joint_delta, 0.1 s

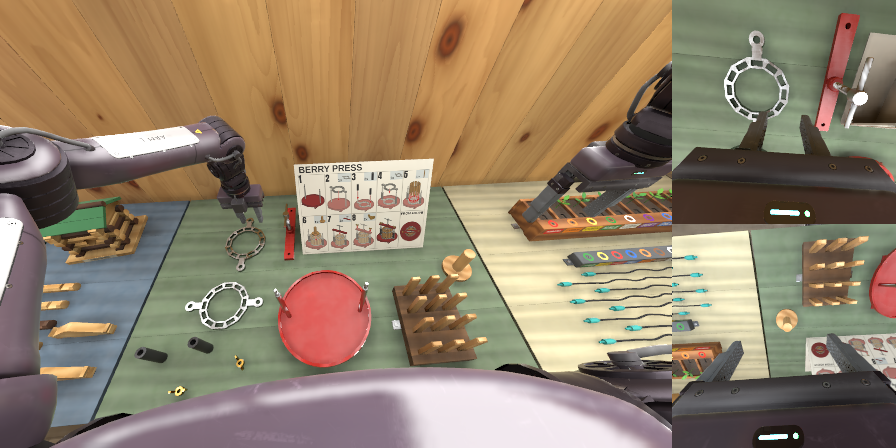R joints 11 136 -8 115 -74 43 113, 353 -442 373, 0 0 -100, 0 100 0, 110. L joints 101 23 -124 66 -66 21 -47, 601 207 135, 0 0 -100, -3 -100 0, 42. Torso joints 791. Base. Camera 132 -9 675, 61 -6 -79, -10 -99 0

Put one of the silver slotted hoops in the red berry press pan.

R499500501499500500500500 L483496498489512494499500 B500500500
